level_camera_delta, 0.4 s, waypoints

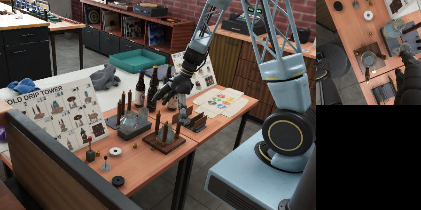R 107 587 1086, -30 94 -13, -42 -1 91, 152, tips 0 -114 161, 30 95 176, 0 113 163, -30 95 176. Base. Camera 772, 5 46 89, 99 -10 0

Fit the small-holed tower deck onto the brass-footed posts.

R448512432503465494500t500517513i500497501m500484511r500497501 B500500500
